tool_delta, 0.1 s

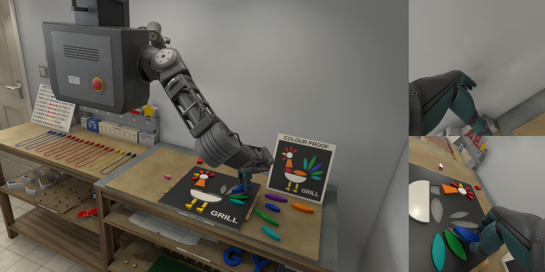R 224 666 1044, 8 100 4, -36 -1 93, 8, tips 15 30 124, 16 63 125, 6 45 63, -10 43 56. L -186 256 1507, 0 100 0, -41 0 -91, 96, tips 15 12 123, 21 -106 124, 4 -106 125, -13 -107 122. Base. Camera 737, 3 38 92, 100 -7 0

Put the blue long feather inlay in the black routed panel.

R506515509499500486492t502520494i503481493r500500500 L500500500 B500500500
